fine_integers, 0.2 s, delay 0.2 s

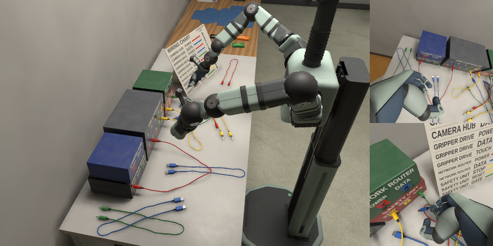R 579 -244 928, 36 65 -67, 31 -76 -57, 11, tips 14 23 90, 15 56 92, 6 37 63, -8 34 55. L 478 314 1151, -11 -84 -53, -64 -35 69, 14, tips 14 -21 90, 14 -58 91, 5 -36 62, -8 -33 55. Base. Camera 292 1127 1867, 17 -74 -65, -98 -21 -1
57916,-24423,92752,-23741,-2262,-6040,1067,1439,2315,9025,1455,5581,9151,554,3703,6274,-841,3367,5538,47768,31393,115137,19867,-7884,2908,1397,1395,-2055,9030,1435,-5795,9132,471,-3628,6241,-828,-3331,5542,0,0,0

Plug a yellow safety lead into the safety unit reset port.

57056,-24225,92017,-25201,-5467,-6166,1049,1439,2347,9107,1465,5532,9150,553,3708,6288,-843,3366,5510,47763,31429,115128,19859,-7881,2910,1406,1397,-2093,9055,1432,-5804,9136,467,-3631,6254,-830,-3332,5532,0,-17,0
